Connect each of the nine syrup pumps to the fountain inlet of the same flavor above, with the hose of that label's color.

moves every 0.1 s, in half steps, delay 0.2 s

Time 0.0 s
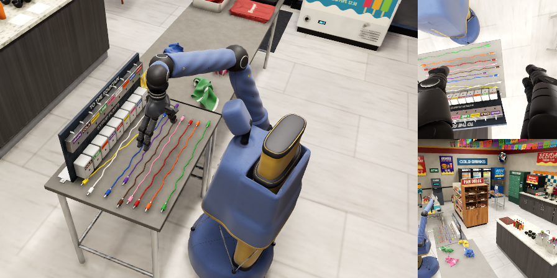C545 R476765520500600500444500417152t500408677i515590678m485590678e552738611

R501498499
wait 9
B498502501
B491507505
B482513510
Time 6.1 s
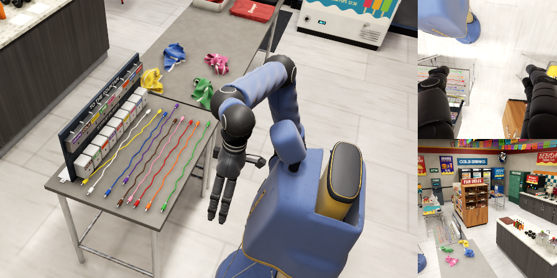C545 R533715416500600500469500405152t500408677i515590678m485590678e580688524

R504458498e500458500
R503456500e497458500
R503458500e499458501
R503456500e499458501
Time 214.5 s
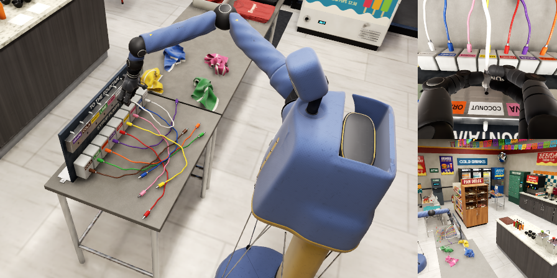C545 R425832642479597508463500407008t500483659i515510662m485515660e542718667

R496496499
R490494499
R490494499
R493496499e488500492
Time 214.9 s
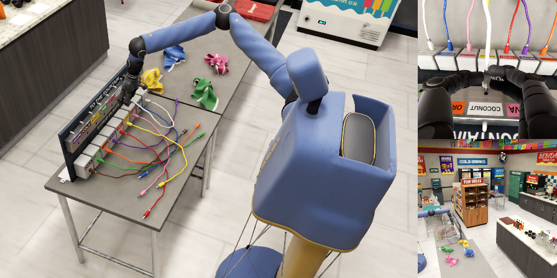C545 R424832642479597508463500407008t500483659i515510662m485515660e542718666

R494496500
R494496500
hold
hold
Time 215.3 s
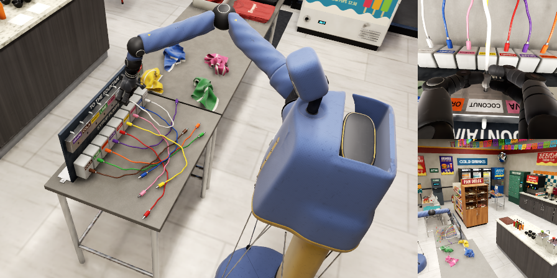C545 R422832642479597508463500407008t500483659i515510662m485515660e540717665

hold
R499498499
R494498500
R492498500
R492498500
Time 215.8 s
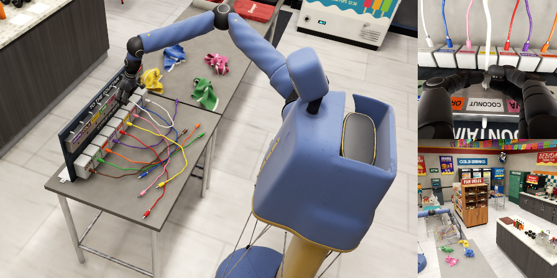C545 R422832642479597508463500407008t500483659i515510662m485515660e540718665

hold
R496498499
hold
hold
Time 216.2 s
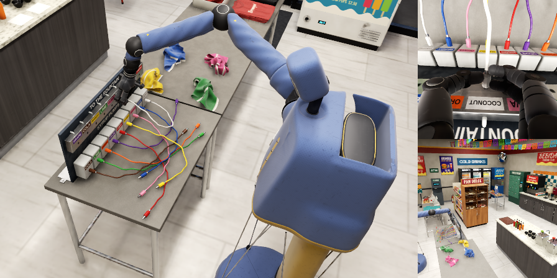C545 R421832643479597508463500407008t500482659i515510662m485515660e539718664

R499498499
R497498500
R494498500
R494498500
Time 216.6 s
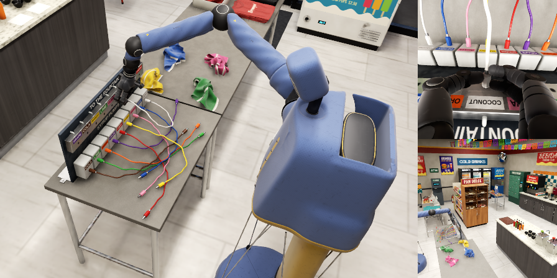C545 R420832643479597508463500407008t500483659i515510662m485515660e539718664

hold
hold
R499498499t500523484i500478485m500481489
R503498497t500512492i500491491m500491494
Rt500499499i500506497m500503499
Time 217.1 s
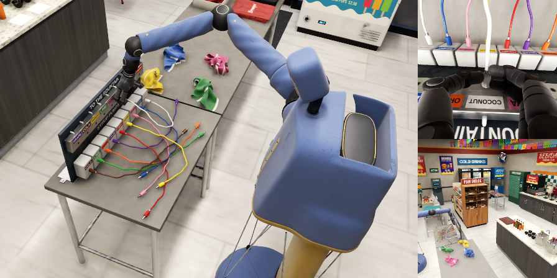C545 R420832643479597508463500407008t500482659i515510662m485515660e539718664

Rt500493501i500512498m500508500
Rt500492501i500512499m500508501
Rt500493501i500508500
Rt500498500i500503500
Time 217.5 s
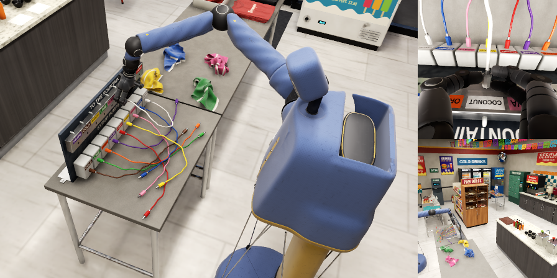C545 R420832643479597508463500407021t500477659i515520660m485521660e539718664

Rt500501500m500501500
Ri500499500m500499500
Rm500499500
hold
R503498497498500493500
R504500498495500487500
